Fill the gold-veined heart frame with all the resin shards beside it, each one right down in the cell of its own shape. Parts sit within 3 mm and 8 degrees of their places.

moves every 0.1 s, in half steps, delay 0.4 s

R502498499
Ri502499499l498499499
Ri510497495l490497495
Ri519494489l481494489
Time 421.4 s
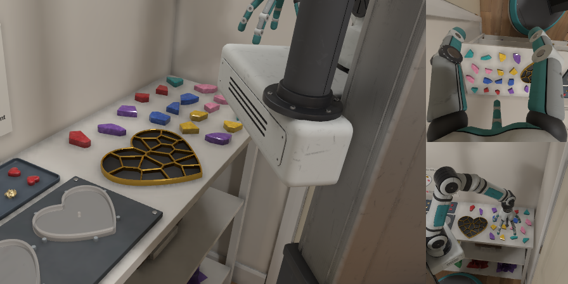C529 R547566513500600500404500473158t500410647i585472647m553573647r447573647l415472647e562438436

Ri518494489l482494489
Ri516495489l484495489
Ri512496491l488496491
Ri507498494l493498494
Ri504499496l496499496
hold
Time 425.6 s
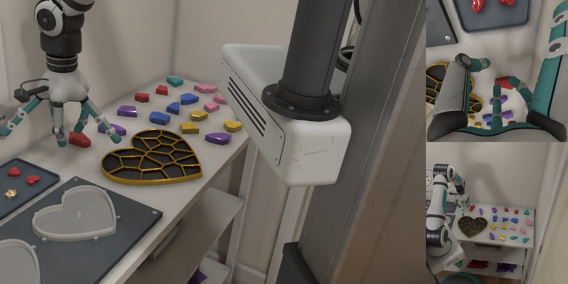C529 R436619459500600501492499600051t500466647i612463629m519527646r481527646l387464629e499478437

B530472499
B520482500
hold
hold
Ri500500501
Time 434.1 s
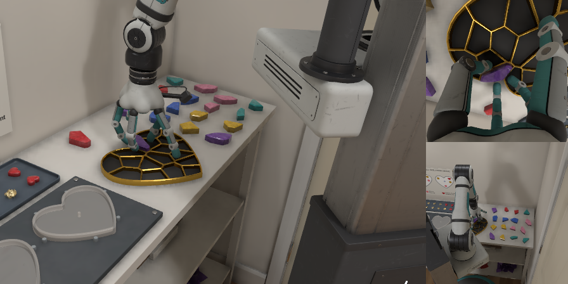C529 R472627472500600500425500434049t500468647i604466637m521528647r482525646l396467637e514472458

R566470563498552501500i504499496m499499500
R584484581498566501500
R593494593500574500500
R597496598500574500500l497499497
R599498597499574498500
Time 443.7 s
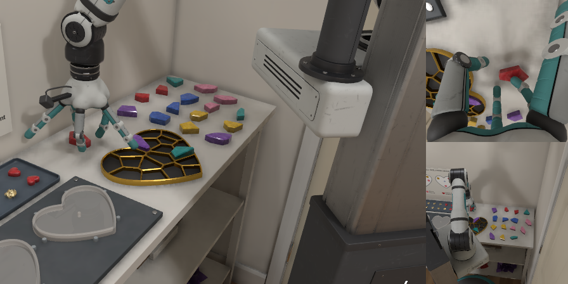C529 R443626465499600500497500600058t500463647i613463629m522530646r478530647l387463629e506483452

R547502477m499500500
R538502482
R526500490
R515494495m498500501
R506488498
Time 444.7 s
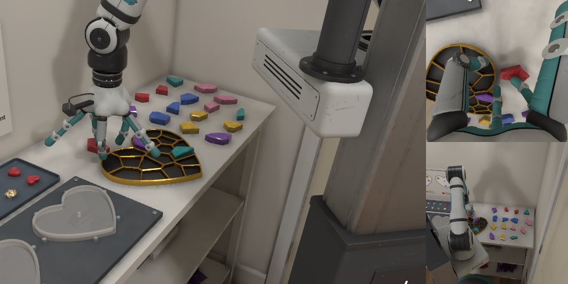C529 R455625459499600500497500600058t500463647i613463629m521530647r478530647l387463629e510476449

R480494523500510500500
R493498511
hold
hold
hold
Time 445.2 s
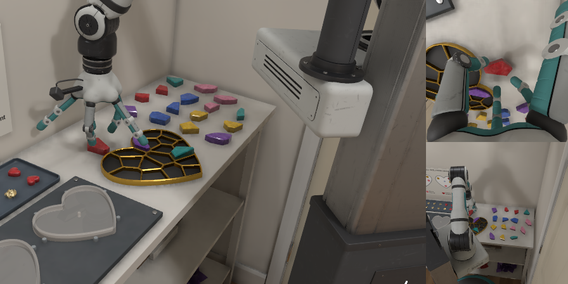C529 R448622467500600500508500600059t500463647i613463629m522530647r478530647l387463629e509478453

R499514498t500504500m498497500r502497500
R497532497500502500500t500505500m497495500r503496500
R497536499t500505500m497495500r503496500
R500528500t500505500m497495500r503495500
R502514499t500505500m496495500r503495500
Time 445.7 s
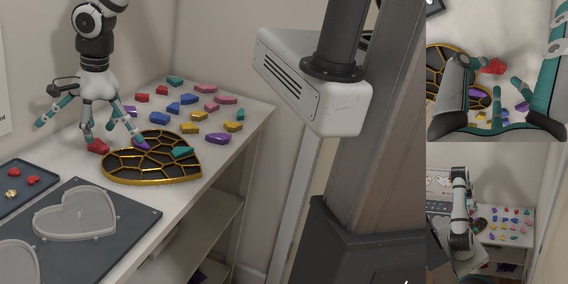C529 R447623468500600500509500600058t500463647i613463629m522530647r478530647l387463629e508480453

Rt500505500r503495500
Rt500505500m496495500r504495500
R504498499t500505500m496495500r504496500
Rt500501500m499499500r504495500
Rt500503498i499500501m498497498r502498498
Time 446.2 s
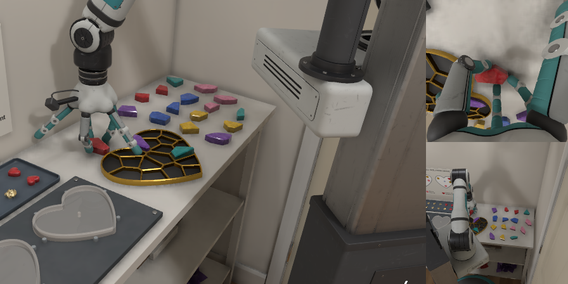C529 R446629468500600500510500599041t500472647i613463629m517523647r483523647l387463629e506485454

R502498499t500507497i495501504m496495497r503496497l503501503
R502490499t500506497i494502505m496496497r502497497l506502505
R502478499500498500500t500505498i494502505m497497498l506502506
R506462498500490500500i494502505
R510454497500478500500i494502505l505502504
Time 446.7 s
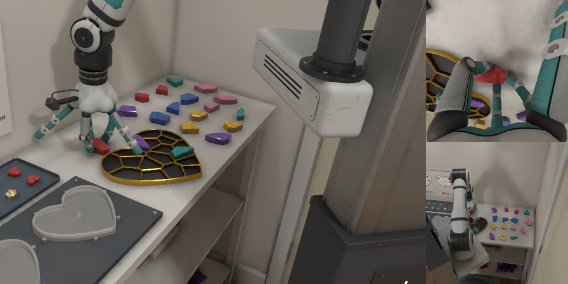C529 R447629468500600500510500599036t500473647i612464630m516521647r485521647l388463630e506484454

R521464494500454500500i494502505r502497499
R529480493500432500500t500505498m497496498
R537490493500416500500r503496499l504501502
R544494493500406500500t500506498i499500500m497495498r503495498l504501503
R548498492501402497500l505501503
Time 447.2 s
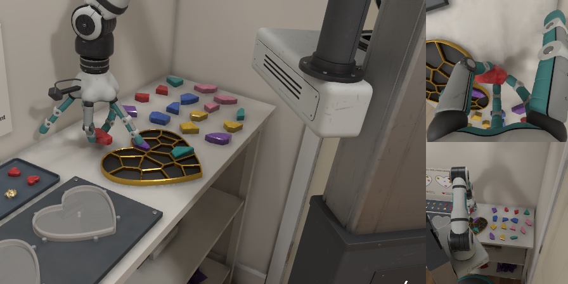C529 R449621468500600500492500600036t500474647i603466638m515521647r485521646l396466637e509477453

R545498490501400497500i499500500r503496498l506502503
R545498490500400500500t500506497i496502502l503501502
R546498492498400501500i495502503l504501502
R546498492499402498500i494502503
R545498490499402498500
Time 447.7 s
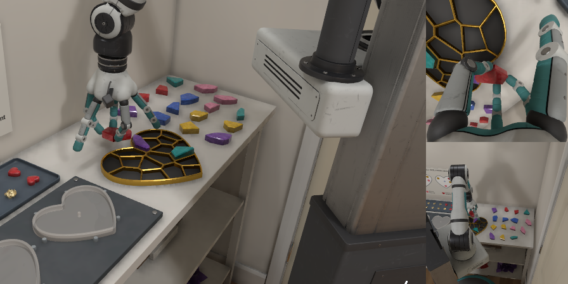C529 R459620466501600501419500559036t500474647i600467639m515521647r485521647l402468641e513472452

R545498490500400500500
R548498492500400500500
R546498492500400500500
R546498492500402500500
R545500490500402500500
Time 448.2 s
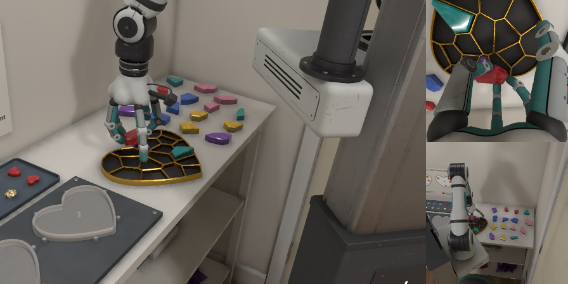C529 R471620463500600500404500471036t500474646i593469643m516521647r485521647l406469643e516467452

R545502490500402500500
R541508491499406498500
R536510493501416497500
R526510496500438500500
R518506497500462500500
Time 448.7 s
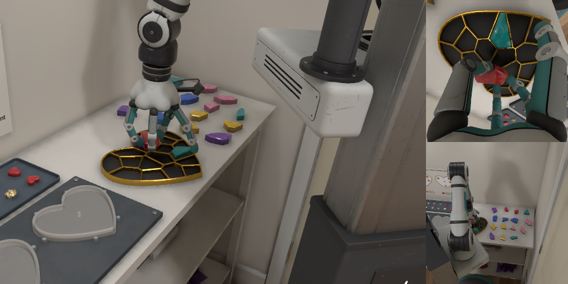C529 R483621461500600500465500406036t500474646i593470643m516521647r485521647l406469643e519463452

R508502500500482500500
R504498499
hold
hold
R502506499501504502500
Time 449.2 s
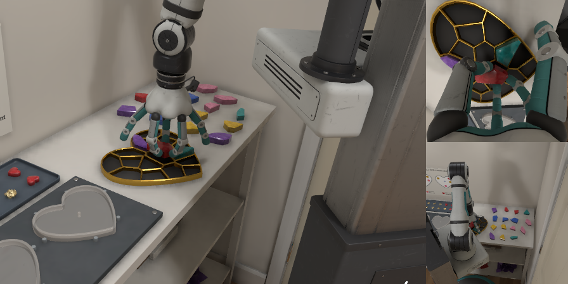C529 R489623460501600500514500401036t500474646i593470643m516521647r485521647l406469643e519463452

R502514499499506503500
R502520499
R500518500
R502510499
Rm496495498r502495498
R502500499
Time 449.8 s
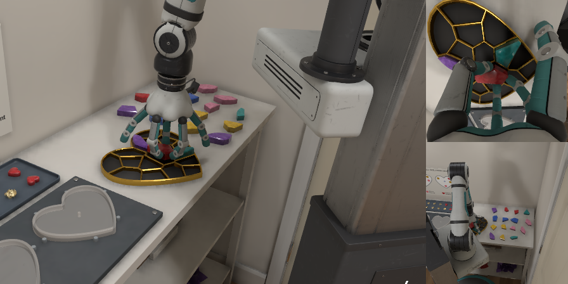C529 R489625460500600500512500401036t500474646i593470643m516521647r485521647l406469643e518466453

hold
Rt500504498m497497498r502496498
Rt500501499m499499499r501499499
R502500499501498502500t500499500m500501500r500501500
hold
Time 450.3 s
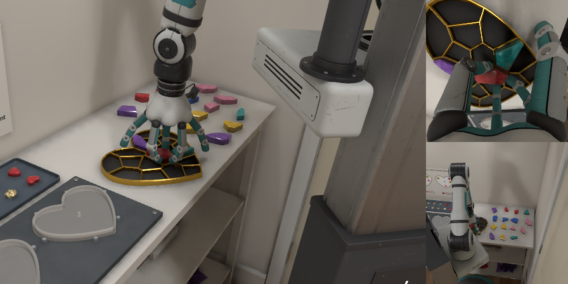C529 R489627460500600500512500401036t500474646i593470643m515521647r484520647l406469643e517467453

Rm501501500r499501500
Rt500499500m501501500r499501500
Rt500497500m502503500r498503500
R502496499t500495500i506498496m503504500r497504500l494498496
R503494501i513496492l488496492
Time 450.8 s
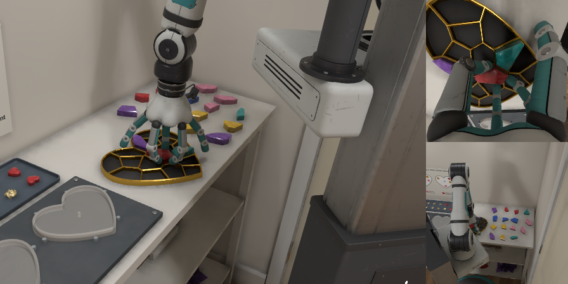C529 R489628460499600500512500401039t500472647i593470643m516522647r484522647l406469643e517467453

R503488503500502500500t500498500i514495491l487496491
R506480506500506500500i510497493l490497493
R517468522500518500500i508498494l492498494
R531462541500532500500i506498495l494498495
R548470567500550500500
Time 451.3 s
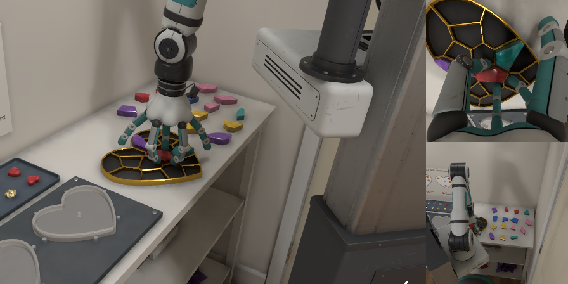C529 R489626461499600500512500401048t500468647i604466636m519526647r481526647l397466637e517466453

R560484586500562500500l497499498
R565494597500568500500
R569498600500568500500
R570500600499568498500
R570500600501570497500l499500499
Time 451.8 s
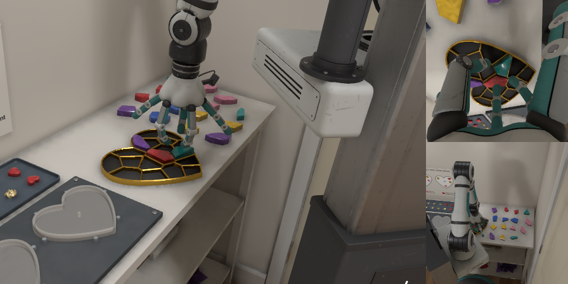C529 R498619474499600500477500403049t500468647i612463630m519526647r481526647l388463630e526459462

R571500602502570499500
R571498602502568499500
R571500602500568500500
R568504598500568500500
R563508589501566497500
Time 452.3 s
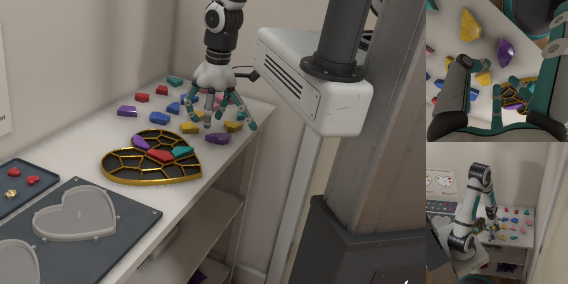C529 R516620502499600500423499436049t500468647i612463630m519526647r481526647l389464631e539460480

R555510577501558497500
R540510555502542499500
R525506532502526499500
R510502514502512499500
hold
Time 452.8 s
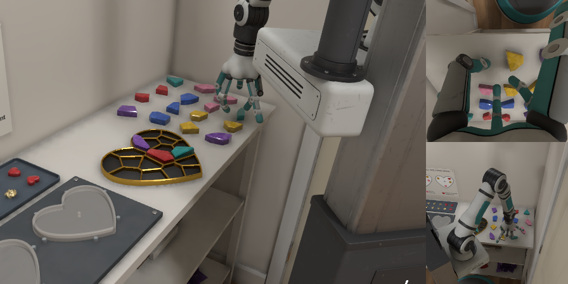C529 R533621527499600500400499492049t500468647i612463630m519526647r481526647l389464631e552464494

R502498499500500500500
hold
hold
R504514499t500502500m498498500r502498500
R504530499t500505500m496495500r504495500
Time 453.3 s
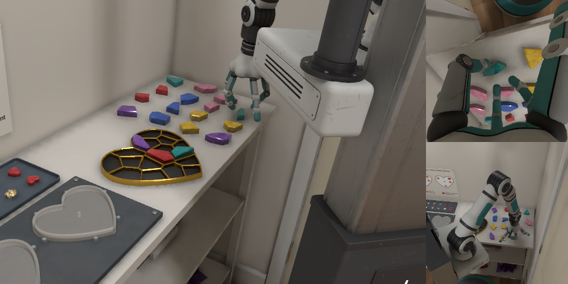C529 R535622531499600500400499504049t500468647i612463630m519526647r481526647l389464631e554465497

R502534499t500505500
R502526499t500505500m497495500r504495500
R501514497t500505500m496495500r504495500
Rt500505500m496495500r504495500
Rt500505500m496495500r504495500
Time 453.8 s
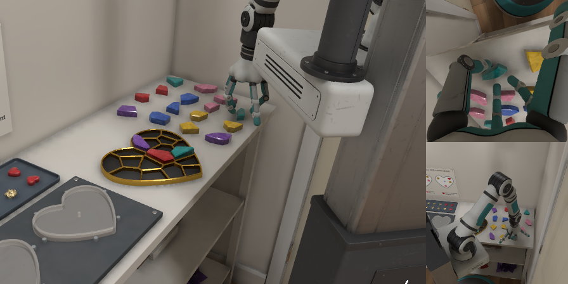C529 R536627531500600500400500504040t500472647i612463630m517523647r483523647l389464631e552469500

Rt500505500m496495499r504495499
Rt500505500m496495499r504495499
Rt500505500m497495500r504495500
Rt500502499m499498499r501498499
Rt500505497i497501503m497496497r503495497l501500500
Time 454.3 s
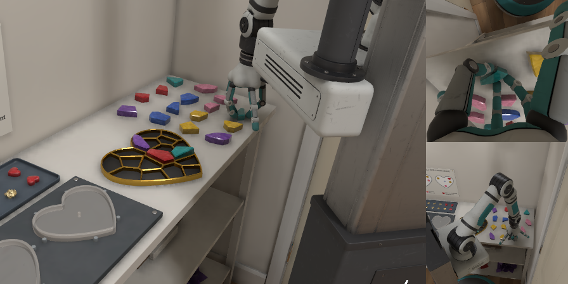C529 R536629531499600500400499504025t500479647i612463630m512516647r489516647l389464631e552471500

R504498499t500506496i494502505m497496496r503495496l504501503
R502490499t500508496m496495497r504494497l505502505
R501478497500502500500i494502505m497495498l504501503
R495464491500510500500i494502505l502501502
R485456484500524500500i494502505
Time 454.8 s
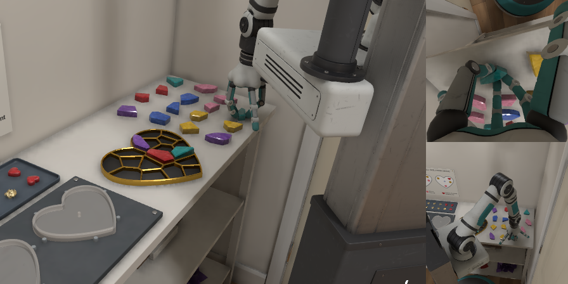C529 R536629531499600500400499504021t500480647i610464632m510514647r490514647l392465634e552471500

R465464467499548498500i494502504l504501502
R445480452499568498500i498501502r503494497l502501502
R436492442500578500500i499501501l502501501
R433498439501580502500i498501501l504501502
R433498439501580502500i499500500l503501502
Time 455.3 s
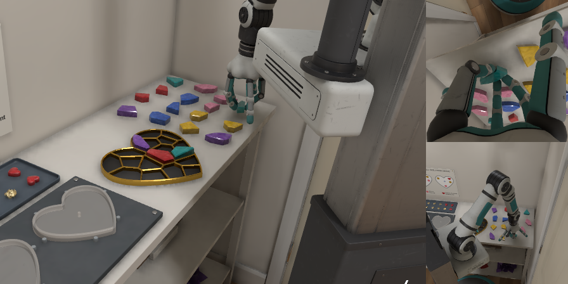C529 R532621528500600500403500523020t500480647i601467639m510514647r490514647l398467638e551464494

R433498439501578502500i501499499l504501502
R431498440499578503500i498500501l504501502
R431500440499580503500
R433502439498580501500
R433504439500580500500
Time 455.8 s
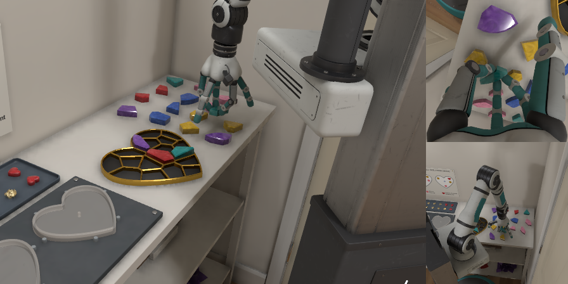C529 R513620512501600501443500582020t500480647i599468640m510514647r490514647l402468641e539463484

R434508441501580502500
R439510445501576502500t500507497i499501501l501500501
R457508461499558503500
R475504474499538503500
R490500488501518502500i500500499m498494497
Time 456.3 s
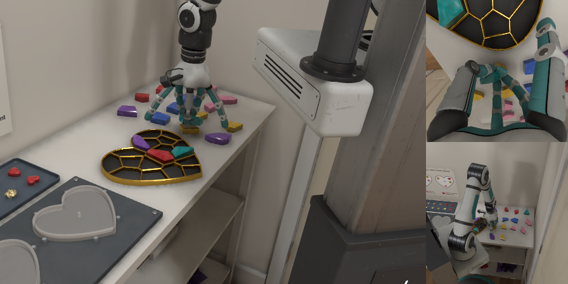C529 R495622496501600501513499599020t500480647i597468642m510514647r490514647l406469642e527465473

hold
hold
R504500499498500501500i498501501
R504504499
R504510501
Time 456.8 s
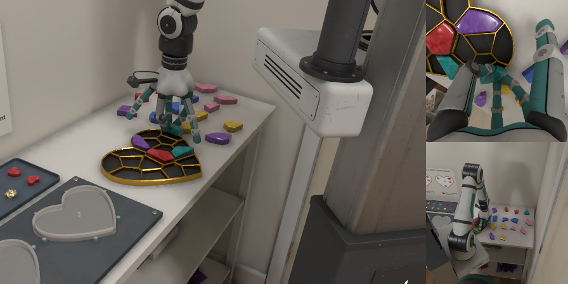C529 R488623490500600501542499591020t500480647i595469642m510514647r490514647l407469643e523467470

R503516501
R502518499
hold
hold
hold
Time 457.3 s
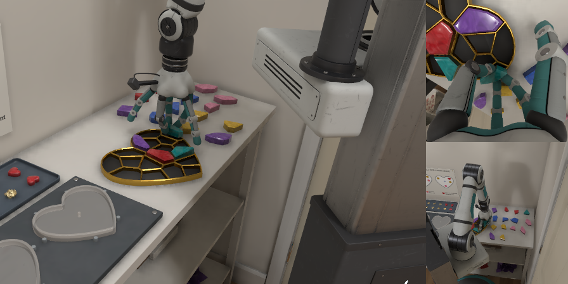C529 R488626490500600500542500591020t500480647i594470643m510514647r490514647l407469643e522469471

Rt500504499m499498499r501497499
Rt500499500m499500500r500499500
R499498498m500501500r500501500
Rm501501500r499501500
Rt500500499r499501500
Rt500499500m501501500r499501500
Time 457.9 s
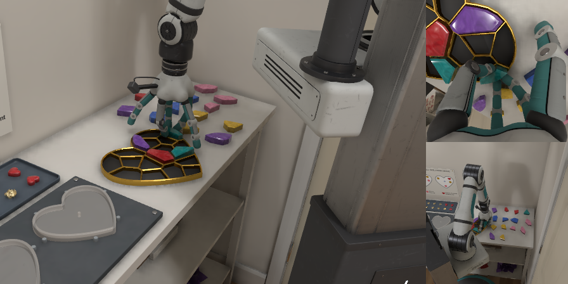C529 R488627490500600500542500591021t500479648i594470643m510514647r490514647l407469643e522470471

R504496499t500495500i501500499m503504500r497505500l499500499
R504494499t500492499i510497494m505507499r493510499l490497494
R502488499t500492499i512496492m506508500r493510499l487496491
R503480497t500496499i512496492r495506500l487496491
R516466491t500499500i510496492l491497493
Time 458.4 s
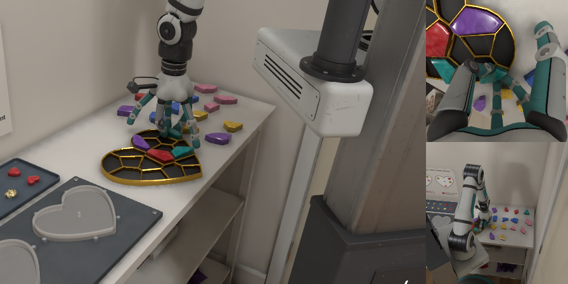C529 R488627490500600500542500591024t500477647i594470643m511515647r489515647l407469643e522470471

R532460482i507497494m501502500l492498494
R554470471i506498495
R571488459500502500500l497499497
R578502455
R575508458500502500500l497499497
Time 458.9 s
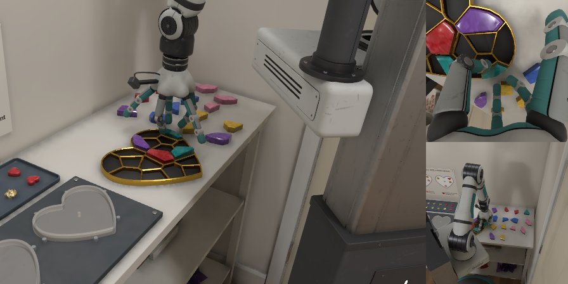C529 R490622489500600500542500591044t500470646i608465633m517523647r482524647l391464633e525464469

R555508468
R536506481500502500500
R516502491
R507500496
hold
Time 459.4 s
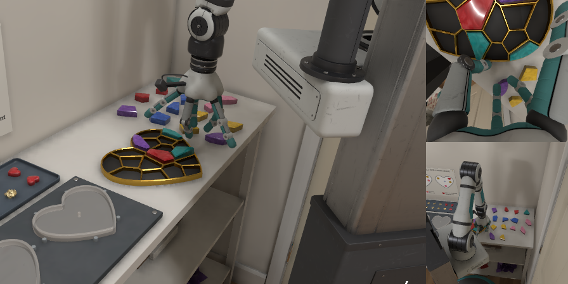C529 R508621479500600500544500590044t500470647i613464629m517524647r482524647l389464631e529459467

hold
R502506499
R500514500
R500516500
R497514499
hold
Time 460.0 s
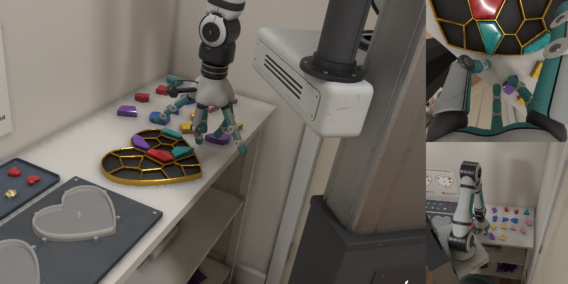C529 R511621477500600500544500590044t500470647i613464629m517524647r482524647l388464630e529459467

R497502497
R495498497
R497498497
R499498498
hold
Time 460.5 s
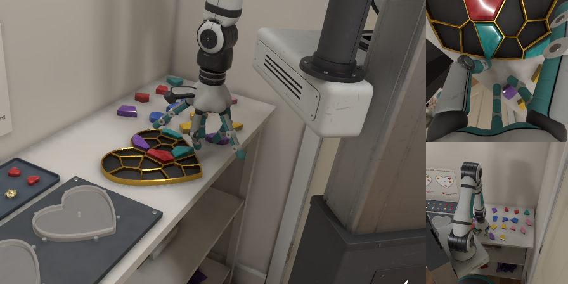C529 R510625477500600500544500590044t500470647i613464629m517524647r482524647l388464630e526462468

R506498500
R511496503
R509488501
R499480498
R472484490
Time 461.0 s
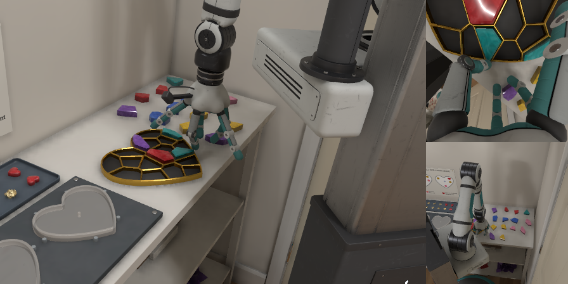C529 R509625477500600500544500590044t500470647i613464629m517524647r482524647l388464630e526462467

R449494482
R460504485
R486510496
R504510501498500501500
R507508502
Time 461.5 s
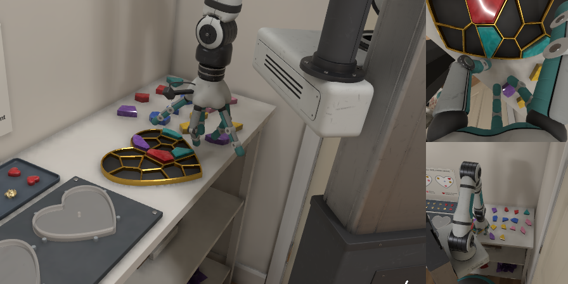C529 R506622476500600500544500590044t500470647i613464629m517524647r482524647l388464630e526461464

R507506502
R507506502
hold
hold
R504492499
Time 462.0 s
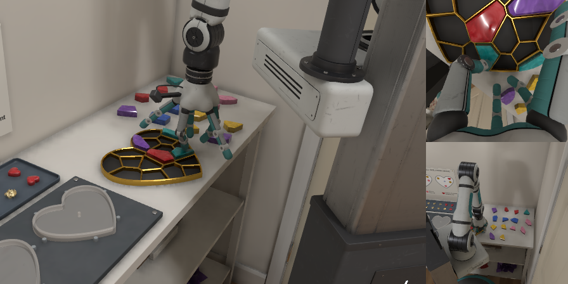C529 R503625475500600499544500590044t500470647i613464629m517524647r482524647l388464630e524463465

R504484499
R502476499
R502474499
R502482499
R502492499
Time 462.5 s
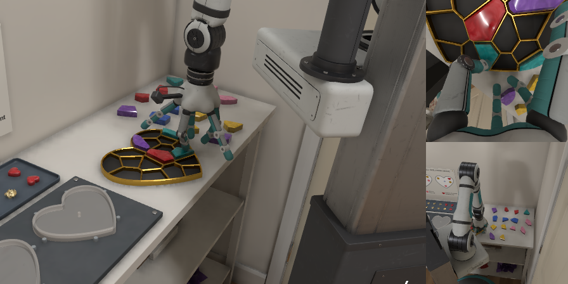C529 R503624475500600499544501590044t500470647i613464629m517524647r482524647l388464630e525462465

hold
hold
R504496511500496500500t500497500m502502500r499502500
R503496530500492500500
R504494561500484500500m502502500
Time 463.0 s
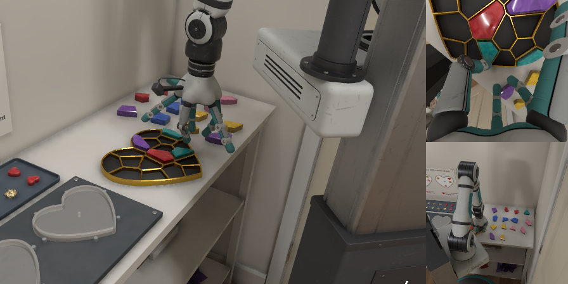C529 R503620475500600499544500590044t500470647i613464629m517524647r482524647l388464630e527459464

R506494586502476499500
R506494609502472499500
R507496624502468499500
R507496630500468500500
R508498629500468500500
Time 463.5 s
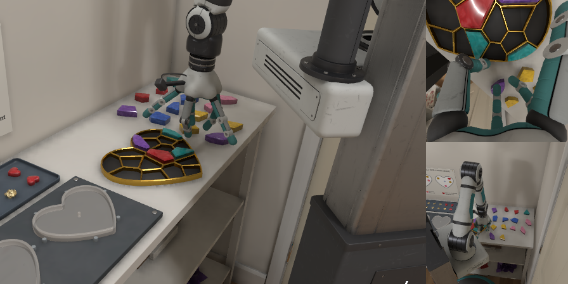C529 R504620487500600500534500594049t500467647i613464629m519526647r481526647l388464630e530460470

R507498630502468499500
R507498630502468499500
R506496628502468499500
R508498627502468499500
R508500627503468501500
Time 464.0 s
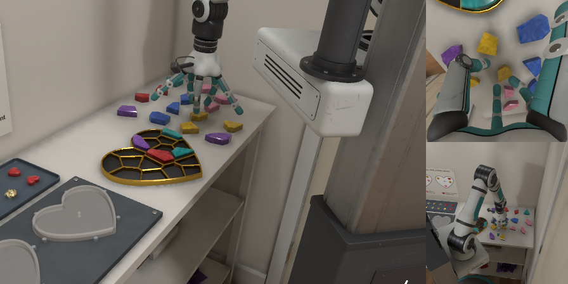C529 R505619522500600499505501600050t500467647i613464629m519526647r481526647l388464630e537466487

R508502627503468501500
R506506615500470500500
R505510599500474500500
R505508570502480499500
R504504541503488501500
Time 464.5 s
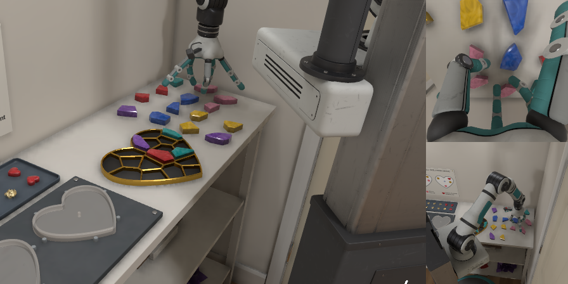C529 R506620557500600500475500597050t500467647i613464629m519526647r481526647l388464630e542479501

R503500516503494501500
hold
hold
hold
R502498499
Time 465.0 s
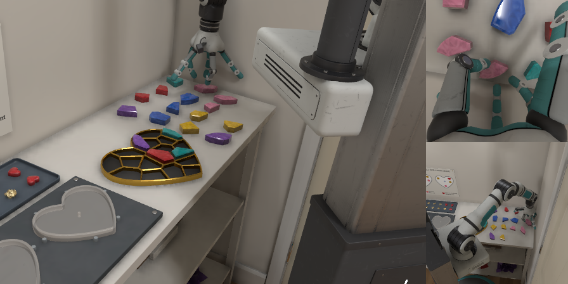C529 R507622573500600500459500591050t500467647i613464629m519526647r481526647l388464630e544490508

R502508499
R500524500
R500534500
R500532500
R501522497
R502508499
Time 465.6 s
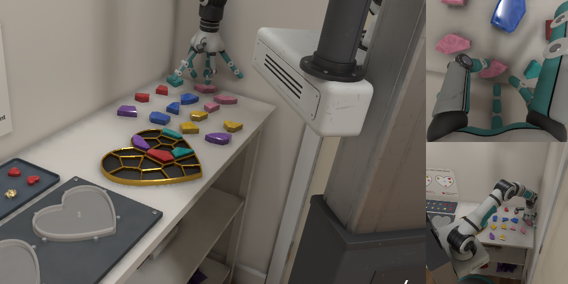C529 R507623573500600500459500591050t500467647i613464629m519526647r481526647l388464630e544492508

hold
hold
hold
Rt500504500m498497500r502497500l499500499
Rt500505500m497496500r503496500
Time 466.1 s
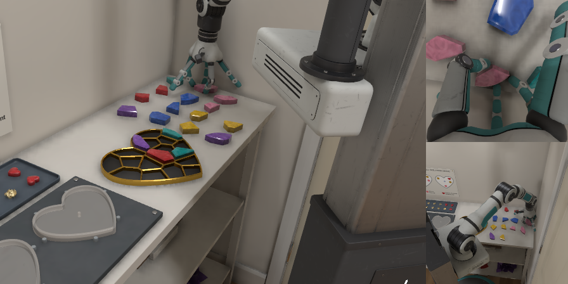C529 R506630574500600500459500591050t500467647i613464629m519526647r481526647l388464630e543496509

Rt500505500m497496500r503496500
Rt500505500m497496500r503495500l498499498
Rt500505500m497496500r503496500
Rt500501500m497496500r502498500
R503496497t500502499m499499499r502498499
R503490497t500505498i498501502m498497498r503495498l501500500
R501478497500498500500t500508497i494502505m497496498r504494497l504501504
